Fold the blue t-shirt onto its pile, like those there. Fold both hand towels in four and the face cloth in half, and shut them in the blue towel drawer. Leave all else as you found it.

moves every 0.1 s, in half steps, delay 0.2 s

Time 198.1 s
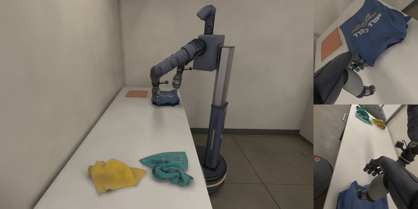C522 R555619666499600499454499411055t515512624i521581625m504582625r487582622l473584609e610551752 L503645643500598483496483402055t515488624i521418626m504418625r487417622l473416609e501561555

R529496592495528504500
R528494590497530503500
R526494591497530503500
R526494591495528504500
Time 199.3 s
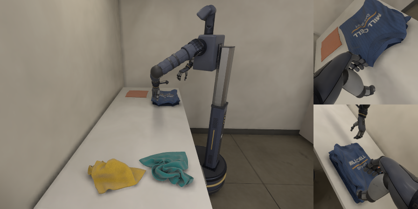C522 R573615726486599495411485458055t515512624i521581625m504582625r487582622l473584609e667530751 L503645643500598482496482402055t515488624i521418626m504418625r487417622l473416609e501561555

R515496552497518503500
R506498517
R501500502
hold
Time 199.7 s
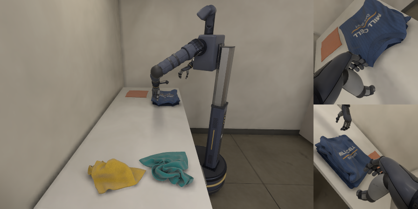C522 R577615738483598495406482470055t515512624i521581625m504582625r487582622l473584609e672527748 L503645643500598482496482402055t515488624i521418626m504418625r487417622l473416609e501561555

hold
Ri500501500
Rt516508501i500511500m500505501r500501500
Rt542528494i502529495m500520502r499511500l499503499
Rt553551478i504550481m500545496r498532496l495515495
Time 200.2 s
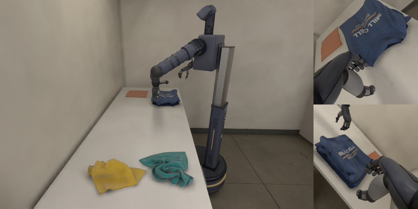C522 R577615738483598495406483470055t515512624i521581625m504582625r487582622l473584609e672527748 L503645643500598482496482402055t515488624i521418626m504418625r487417622l473416609e501561555

Rt537567461i505547475m500559481r496550485l491526488
Rt497569454i503528482m500548476r496544481l490531481
R500500500t485546467i501510491r498524485l493521484
Rt490519485i501505494m500509491r499510491
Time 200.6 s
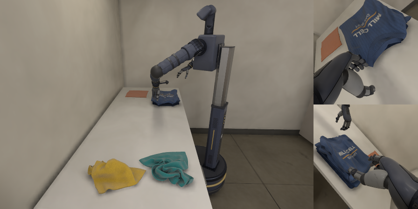C522 R577615738483598495406483470050t574571597i526635606m504637616r484625614l466604602e672527748 L503645643500598482496482402055t515488624i521418626m504418625r487417622l473416609e501561555

Rt494505497i500503496m500503496r499507493l499504495
Rt496501501i500503496l499504496
Rt496501500m500501499 Lt516491501i500490499m500495501r500499500
Rr500501499 Lt541472494i502471494m500480502r499489500l499496499
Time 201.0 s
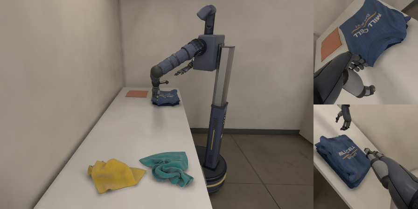C522 R577615738483598495406482470030t559603574i527642598m504652603r483641601l461620588e672527748 L503645643500598482496482402055t515488624i521418626m504418625r487417622l473416609e501561555

Lt553449479i504453483m500455496r498468496l495486495
Lt537434461i505453475m500441481r496450485l491476489
Lt497431454i503472482m501452476r496456481l490471482
Lt485454467r498476485l493478483
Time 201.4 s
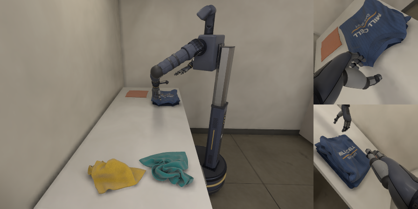C522 R577615738483598495406482470030t555604574i526643597m504653602r482645598l460623585e672527748 L503645643500598482496482402056t565453613i524380616m504385626r486395621l470407606e501561555

Lt488479484i501494493m500490491r499490491l496486487
Lt494494495r499493493l498493493
R499500498500498500500 L501498502t497499501
R490500493498486501500 L500490513507500501500m500499498
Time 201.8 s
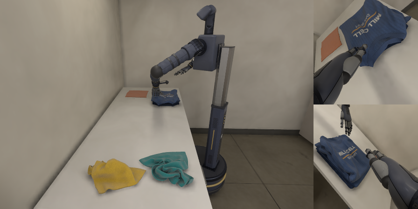C522 R576615738483598495406483470030t555604574i526643597m504653602r482645598l460623585e672527748 L503645643500598482496482402029t559397574i527359599m504347603r483360602l461380587e501561555

R482500489497476503500 L498480525513500500500
R477502488498470505500 L498478529517500499500
R474502487495468504500 L500476533517500499500t501500500m500499498
R476500487495470504500 L500476533517500499500m500498497
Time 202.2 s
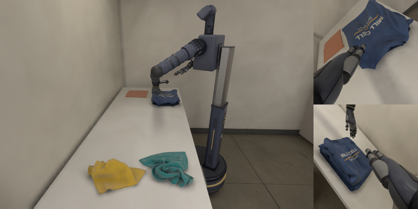C522 R574615736483598491411481459030t555604574i526643597m504653602r482645598l460623585e668529750 L503642647500599489496489401029t556396575i527357596m504348604r482356598l460377585e501561555

R476498487496470506500e463514515 L500478533517502499500
R478500486496470506500e458514515 L501478530518502501500
R476500487495470504500e458512515 L499476531518500501500t499500500m500497497
R476502487495470504500e459518512 L499478531517500499500
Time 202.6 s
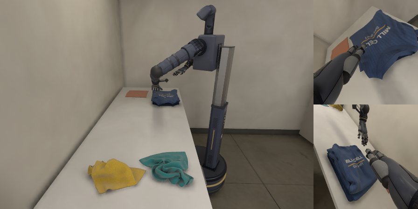C522 R569615733481597484424476440030t555604574i526643597m504653602r482645598l460623585e660533754 L503637655500600501495501400029t557397575i527357596m504349605r482356598l460377585e501561556

R474500487495470504500e458520510 L499478531517500499500m500497496
R476502487495470504500e454516510 L499478531517500499500m500498497
R476502487497468503500e453518508 L501478535517500499500m500500499
R475504483495470504500e446522507 L501478559517500499500m500501501
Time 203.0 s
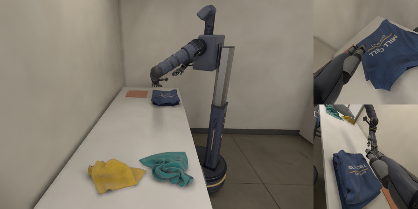C522 R564615730482596477440471426030t555604574i526643597m504653602r482645598l460623585e650537756 L502632662500599514495514401030t556396575i527357596m504346602r482356598l460377585e501562556

R470506478495472502500 L501478583515500500500m500501501
R466506478494472501500 L498478597513500500500
R467506480492472502500 L499480599513500500500
R468506477492474502500 L499478599513500500500
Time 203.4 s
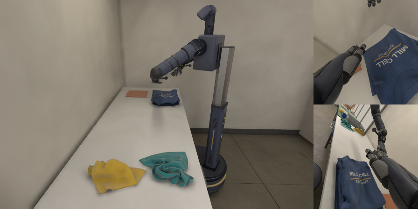C522 R559616726485595471456467416030t555604574i526643597m504653602r482645598l460623585e641540757 L503628674501597525495525403030t556396575i527357596m504347602r482356598l460377585e500565563

R469506475492474502500 L500478597513500500500
R469506475495472502500 L499478595513500500500
R468506477495472502500 L499478595513500499500
R466506478492472502500 L500478597513500500500
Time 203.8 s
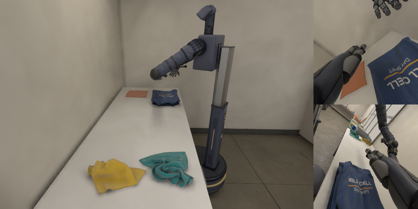C522 R551617720492592462477461411030t555604574i526643597m504653602r482645598l460623585e624547756 L502623699501594535495535406030t556396575i527357596m504347602r482356598l460377585e500569584

R469506479492474502500 L500480592513498500500
R483504486496484502500 L500488557509498500500
R495502494e481496498
Re496492502
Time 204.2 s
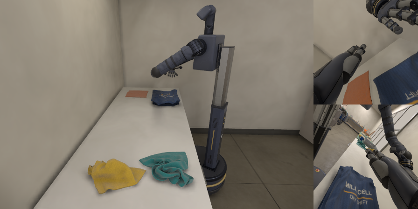C522 R545618716498590456496456410030t555604574i526643597m504653602r482645598l460623585e612551752 L502618719502590543496543410030t556396575i527357596m504347602r482356598l460377585e502569599

L502500495e496494500
Le496492500
hold
hold
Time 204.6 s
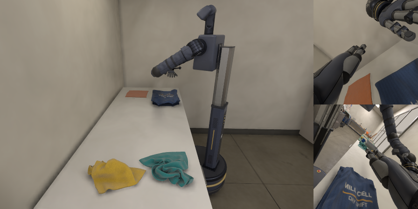C522 R545618715498590456496456410030t555604574i526643597m504653602r482645598l460623585e611550753 L503618719501590544496544410030t556396575i527357596m504347602r482356598l460377585e502569599

hold
R502502499 L502502499
R502510499e500512500 L500510500e500512500
R500522500e500524500 L500524500e500526500
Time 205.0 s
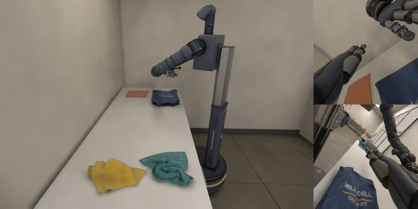C522 R544618715498590456496456410030t555604574i526643597m504653602r482645598l460623585e611550752 L502618719501590544496544410030t556396575i527357596m504347602r482356598l460377585e502568599

R498534501e500536500 L500536500e499536498
R498544501e499544498 L500544500e500540500
R500552500e497548497 L500550500e501542502
R502550499e497546499 L500548500e501542502
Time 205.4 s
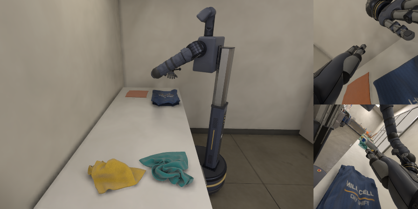C522 R544623715498590456496456410030t555604574i526643597m504653602r482645598l460623585e611555752 L502623719501590544496544410030t556396575i527357596m504347602r482356598l460377585e502573599

R502544499e500544500 L500544500e500542500
R500540500e500542500 L500540500e500542500
R500540500e500540500 L500540500e500542500
R500542500e500542500 L500542500e500542500
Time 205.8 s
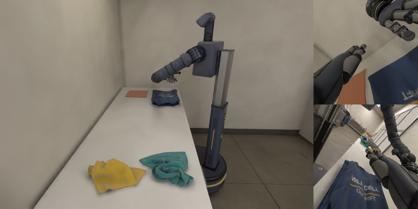C522 R545634715498590456496456410030t555604574i526643597m504653602r482645598l460623585e611565752 L502634719502590544496544410030t556396575i527357596m504347602r482356598l460377585e502582600

R500542500e500542500 L500542500e500542500
R500542500e500542500 L500540500e500542500
R500540500e500542500 L500540500e500542500
R500538500e501540502 L500540500e499542498
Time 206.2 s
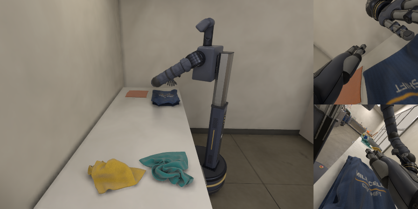C522 R544644715498590456496456410030t555604574i526643597m504653602r482645598l460623585e610576752 L502644719501590544496544410030t556396575i527357596m504347602r482356598l460377585e502593600

R502542499e500542500 L499542498e500544500
R500542500e500542500 L499540498e500542500
R500540500e500542500 L500540500e500540500
R500538500e501540502 L502538499e500540500
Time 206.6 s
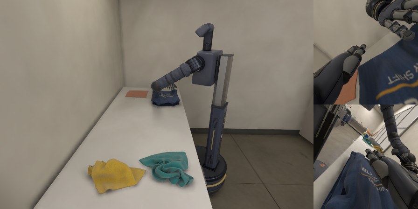C522 R545652715498590456496456410030t555604574i526643597m504653602r482645598l460623585e611583752 L502652719501590544496544410030t556396575i527357596m504347602r482356598l460377585e502600599

R502532499e503536503 L502532499e499540498
R500520500e503524503 L500520500e498530496
L500508500e497514499
Le500502500
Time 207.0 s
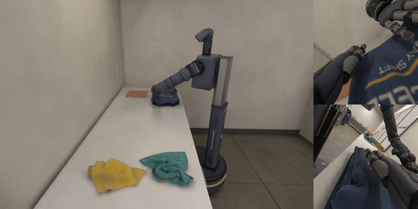C522 R545660715498590456496456410030t555604574i526643597m504653602r482645598l460623585e611592753 L502660719502590544496544410030t556396575i527357596m504347602r482356598l460377585e502611599

hold
hold
hold
R499512498 L500512500
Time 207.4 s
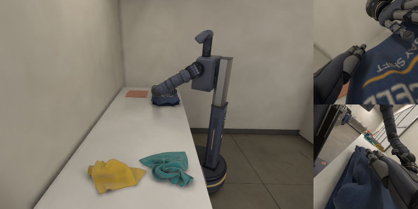C522 R544661716498590456496456410030t555604574i526643597m504653602r482645598l460623585e611592753 L502660719501590544496544410030t556396575i527357596m504347602r482356598l460377585e502611599

R501522497 L499522498
R502526499e498524492 L499526498
R501524502e498528490 L500524500
R500524500 L501526502
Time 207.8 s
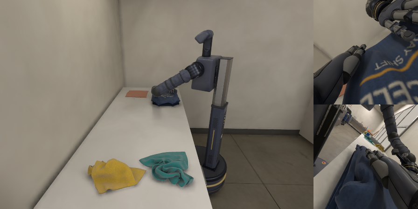C522 R545664715498590456496456410030t555604574i526643597m504653602r482645598l460623585e610595751 L502664719501590544496544410030t556396575i527357596m504347602r482356598l460377585e502611600

R500524500 L500526500
R499526498 L498526501
R501524502 L498522501
R501516511 L500516509
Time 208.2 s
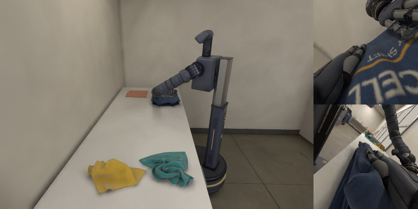C522 R545669715498590456496456410030t555604574i526643597m504653602r482645598l460623585e609599749 L502669719501590544496544410030t556396575i527357596m504347602r482355598l460377585e503612602

R501508517 L501508517
R501504522t500500501 L502504523499502498500t500499500
R501504526 L503504525i500500501
R502504528 L503504525500500500500
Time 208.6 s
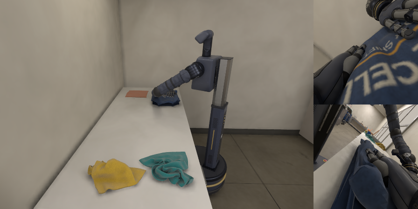C522 R545671717498590456496456410030t555604574i526643596m504653602r482645598l460623585e608600749 L502671722502590544496544410030t556396575i527357596m504347602r482355598l460377585e505613605

R501504526i501500501 L500504524t500500499
R501502517
L498502505
Lt500500501
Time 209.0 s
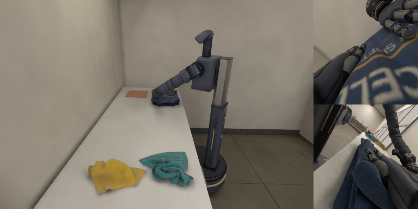C522 R545672722498590456496456410030t555604574i527644596m504653602r482645598l460623585e607600748 L503672726502590544496544410029t555396574i527357597m504347602r482355598l460377585e508614609

Rt501499501i500500499
hold
R501504502i500499500
R501506502i500499501 L501504502
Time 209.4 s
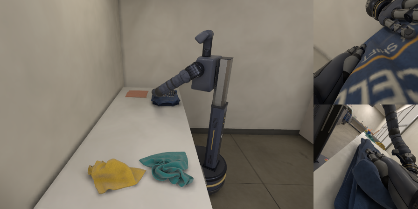C522 R545671723498590457496457410030t555604574i527644596m504653602r482645598l460623585e607600748 L502672726502590544496544410030t556396574i527357597m504347602r482355598l460377585e508614610

R501508502i500499502 L501510502
R502508504 L500514500t501500500
R502510504t501500500 L500514500
Ri500498502 L500514500
